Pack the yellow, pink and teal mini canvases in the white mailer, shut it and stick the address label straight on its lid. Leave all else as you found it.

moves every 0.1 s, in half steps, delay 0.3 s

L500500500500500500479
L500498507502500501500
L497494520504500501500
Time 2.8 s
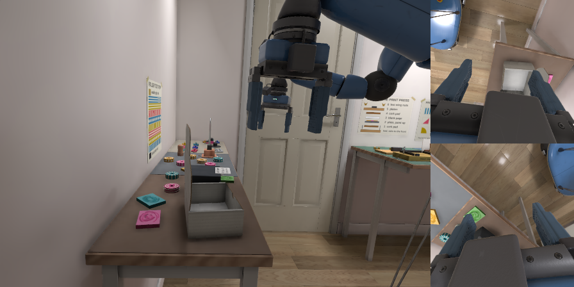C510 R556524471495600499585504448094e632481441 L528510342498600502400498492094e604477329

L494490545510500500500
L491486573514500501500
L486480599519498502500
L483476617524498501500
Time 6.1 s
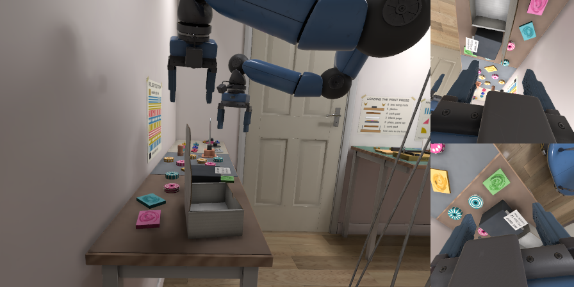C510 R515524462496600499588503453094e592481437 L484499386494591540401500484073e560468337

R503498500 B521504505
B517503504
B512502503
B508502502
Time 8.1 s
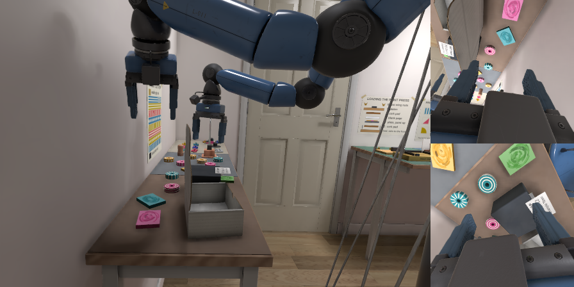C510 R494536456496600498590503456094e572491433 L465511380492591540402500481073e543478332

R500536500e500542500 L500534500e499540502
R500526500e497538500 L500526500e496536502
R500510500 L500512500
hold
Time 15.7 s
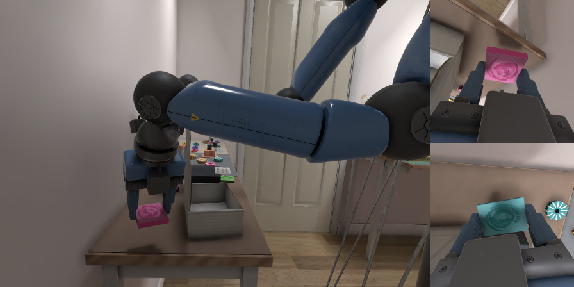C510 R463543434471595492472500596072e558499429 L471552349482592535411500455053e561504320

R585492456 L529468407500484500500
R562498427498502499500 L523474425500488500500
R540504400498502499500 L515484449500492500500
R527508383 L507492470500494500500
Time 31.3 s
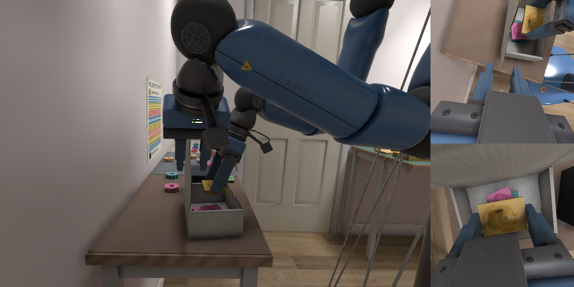C510 R500552388465593494483500599072e592508426 L490529350491584553599500517030e571504325

R490550497
R491548498
R494536498
R496522499
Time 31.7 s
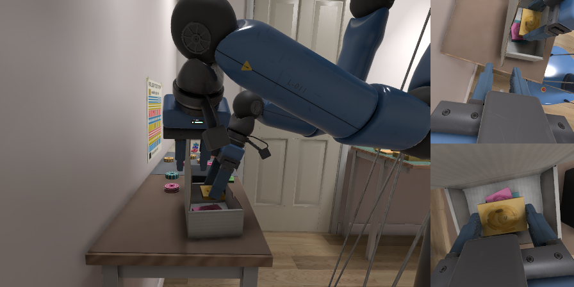C510 R499557388465593494483500598072e592508426 L490529349491584553599500517030e571504325

R498512499500500500515
hold
hold
hold
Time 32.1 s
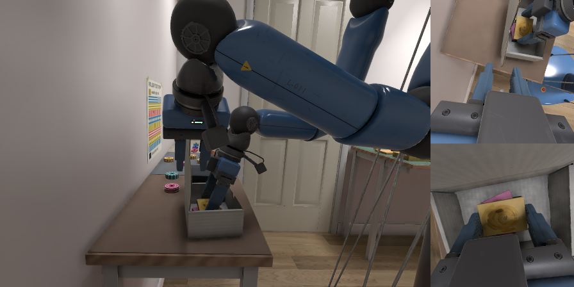C510 R497566388465593494482500598072e590507425 L490529350491584553599500517030e571504325

hold
hold
R503492500500494500500
R504482501500486497500
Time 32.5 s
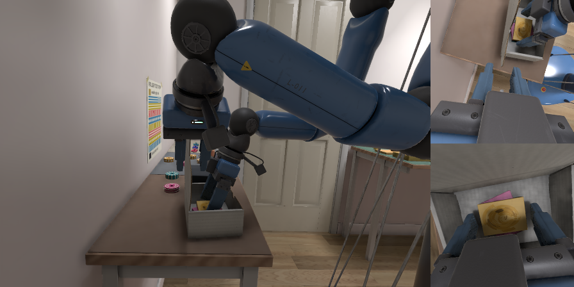C510 R497566388465593494482500598087e590507425 L490529350491584553599500517030e571504325

R505466504499472494500
R506452509499460494500
R505436524498444493500
R503424537498432493460
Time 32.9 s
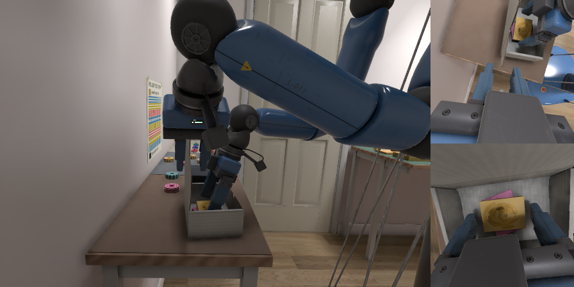C510 R498564388467594491475500597087e590507426 L490529349491584553599500517030e571504325

R494418555494428495460
R487418570490426497460
R477422580486424502500
R467430581486424505500
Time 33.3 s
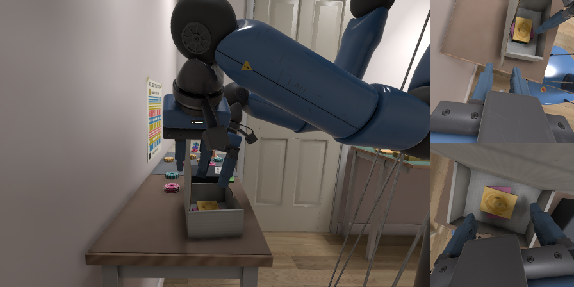C510 R499549394478595477435504576087e588507428 L490529349491584553599500517030e571504325

R453446573484428508460
R441460563481432508468
R437476548481442508500
R441490533483454510500
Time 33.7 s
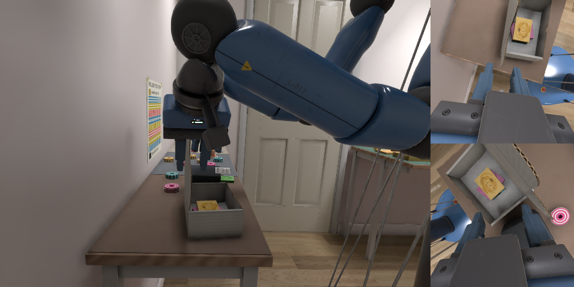C510 R493533411495591459405507529054e576503435 L490529350491584553599500517030e571504325

R456498519488470509500
R473498510494482505500
R489498504
hold
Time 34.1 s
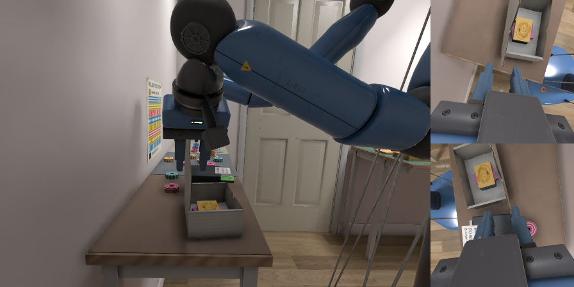C510 R480529420508585447401502488030e556490442 L490529350491584553599500517030e572504325

hold
hold
R501510496 L501508506500498500500
R501520488500502500500 L500520513501496498500
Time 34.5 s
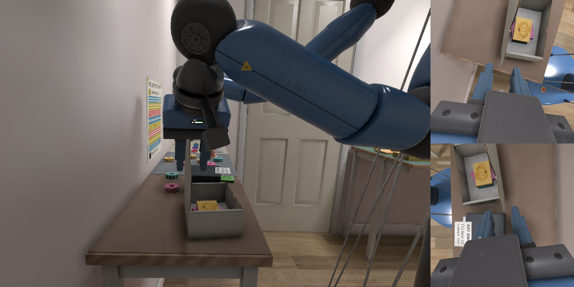C510 R478528421509584446401500483030e551486443 L490529350491584553599500517030e571504325

R504532481500504500500 L499532522501496498500
R506538475 L497540528500496500500
R505534476 L498534523
R504524485 L498524513
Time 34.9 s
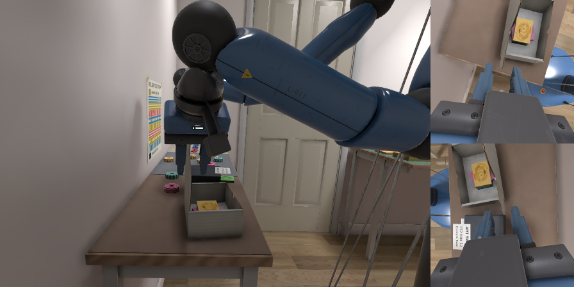C510 R478532420509584446401500484030e552487443 L490532351490584554598499519030e572504326

R500512493 L498512506
hold
R500498500
R502498501500500500470 L502498501500500500470
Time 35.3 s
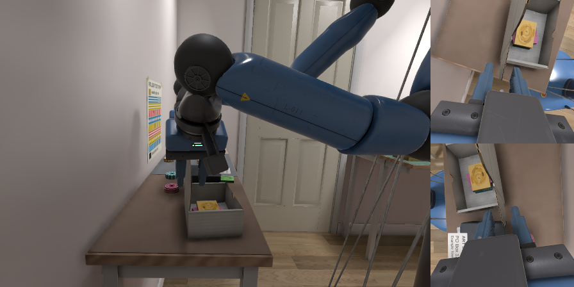C510 R479538415509584446401500485030e553488441 L489538356489584553598500520030e574505327

hold
hold
hold
hold
hold
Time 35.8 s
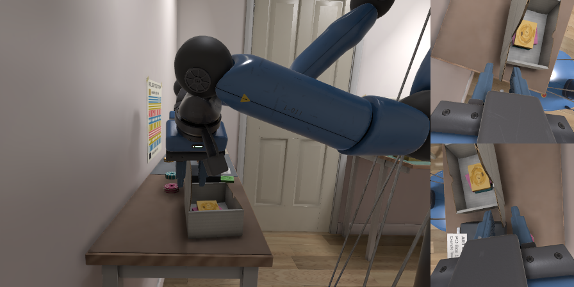C510 R479538415509584446401500485030e553488441 L489538356489584553598500520030e574505327

hold
hold
hold
hold
